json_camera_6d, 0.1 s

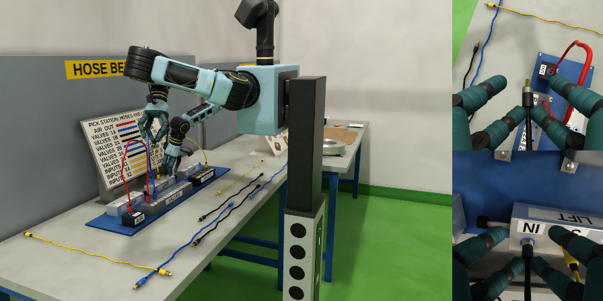R -261 90 1630, -26 91 32, -27 25 -93, 40, tips 19 -28 131, 19 28 131, -19 10 131, -19 -10 131. L -256 -49 1252, -7 96 -25, -98 -3 18, 40, tips 19 29 131, 19 -28 131, -19 -9 131, -19 10 132. Base. Camera 574, -2 -97 -25
{"right": {"position": [-0.261, 0.090, 1.630], "rotation": [0.928, 0.327, -0.178, -0.266, 0.250, -0.931], "gripper": 0.040, "thumb": [0.019, -0.028, 0.131], "index": [0.019, 0.028, 0.131], "middle": [-0.019, 0.010, 0.131], "ring": [-0.019, -0.010, 0.131]}, "left": {"position": [-0.256, -0.049, 1.252], "rotation": [-0.171, -0.264, -0.949, -0.983, -0.027, 0.184], "gripper": 0.040, "thumb": [0.019, 0.029, 0.131], "index": [0.019, -0.028, 0.131], "middle": [-0.019, -0.009, 0.131], "ring": [-0.019, 0.010, 0.132]}, "base": [0.000, 0.000, 0.000]}

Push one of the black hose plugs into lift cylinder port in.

{"right": {"position": [-0.261, 0.089, 1.630], "rotation": [0.928, 0.328, -0.177, -0.266, 0.250, -0.931], "gripper": 0.030, "thumb": [0.019, -0.020, 0.131], "index": [0.019, 0.023, 0.131], "middle": [-0.019, 0.009, 0.131], "ring": [-0.019, -0.009, 0.131]}, "left": {"position": [-0.256, -0.050, 1.252], "rotation": [-0.172, -0.262, -0.950, -0.982, -0.026, 0.186], "gripper": 0.040, "thumb": [0.019, 0.029, 0.131], "index": [0.019, -0.028, 0.131], "middle": [-0.019, 0.008, 0.123], "ring": [-0.019, -0.007, 0.124]}, "base": [0.000, 0.000, 0.000]}
